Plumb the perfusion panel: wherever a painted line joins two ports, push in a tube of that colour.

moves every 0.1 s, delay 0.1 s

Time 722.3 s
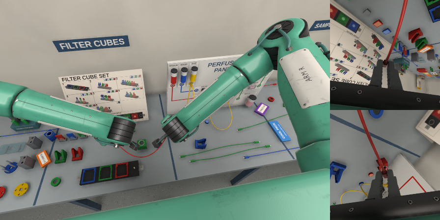C551 R510654346503583556423466554010e576551343 L436637333443570544439500421010e384558308

R500499499
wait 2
R500499499
R499499499 L500500498
hold
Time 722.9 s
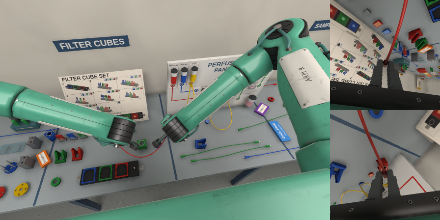C551 R510654346503583556423466554010e576551343 L435637332443570544439500421010e384558308

hold
hold
B497497500
B488488500
B477478500
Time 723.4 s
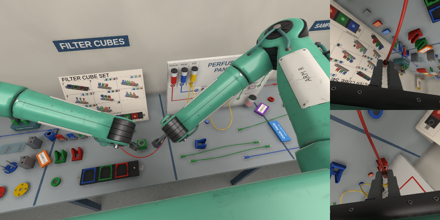C551 R510654345503583556423466554010e578551341 L436637332444570544439500421010e386558306

L505496496500500501500 B470471500
B471471500
L502498499 B478478500
B489490500
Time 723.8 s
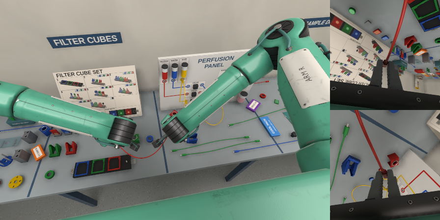C551 R509654346502582557423465554010e573551345 L435636333443569544439500421010e381558310

R494502504500500499500
hold
hold
hold
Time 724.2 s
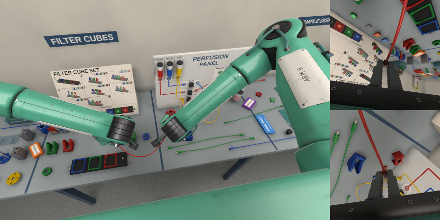C551 R510654346504583556423467554010e577551342 L436637332443570543439500421010e385558307

hold
hold
hold
hold
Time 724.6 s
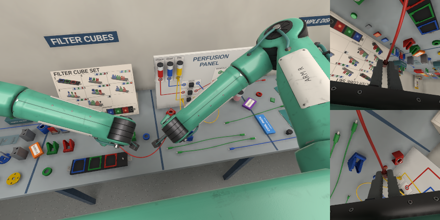C551 R510654346503582557423466554010e575551343 L435637333443570544439500421010e383558308

hold
hold
R505497496501498501500e510501499 L505496497500501500500
R510495495501496501500e520506496 L511493495500503500500
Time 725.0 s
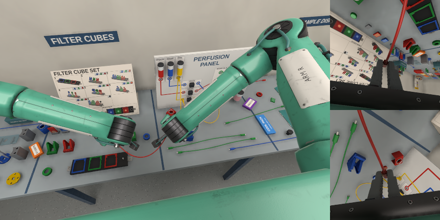C551 R510654345502582557423466553010e577552343 L436637332443570544438500421010e384558308

R518492494502494502500e541510492 L521489494500506500500
R524490494502492503500e555515485 L528485494500508500500e522485512
R527489498503491504500e561513481 L532483495500509500500e530474515
R527492501503491504500e556509477 L530485496500508500500
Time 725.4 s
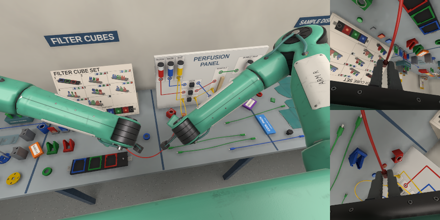C551 R519650344493581559419461544010e597557337 L446631330448570550430500428010e393552312

R520494504502493503500e543506479 L522489498500506500500
R511497504502495502500e530507484 L514493499500504500500
R504498504501497501500e519507489 L507496500500503500500
R502499503501498500500e512506493 L504498501
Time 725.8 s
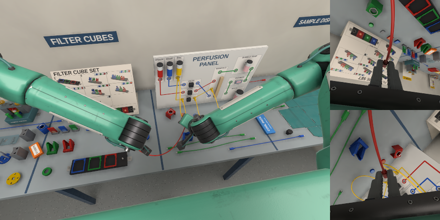C551 R524649346485579560417457536010e611559330 L453628330452570553426499433010e398549315

R503498503e511505494 L503497501501501500500
R503499501500499500500e509506494 L504498500501501500500
R503499501500499501500e509507493 L504498499500502500500
R502499502501499501500e509506494 L504497500
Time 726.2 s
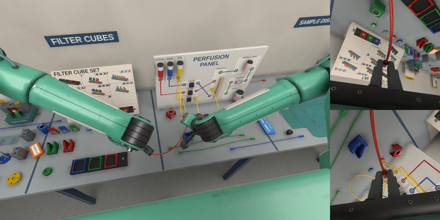C551 R526648347483578560417456535010e615562327 L455627331453569554424499435010e399549315

R502500502501498500500e506505495 L503498500
R501499502e505501497 L503498500500501500500
R501498502500499501500e507502495 L503497500
R502499503500499501500e508506493 L504497500501502500500
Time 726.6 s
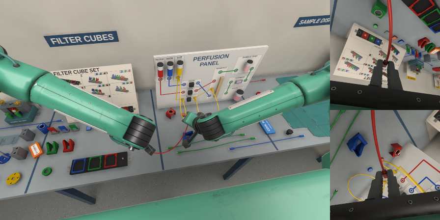C551 R527649348482578560416456533010e618563325 L457627331453570555423499436010e400548316

R504500505501498501500e510505492 L507497502501502499500
R506500508501496501500e512505489 L511496504500503499500
R507501513502494502500e518505485 L515495508500505500500
R508501518502493503500e520506482 L519493511500506500500
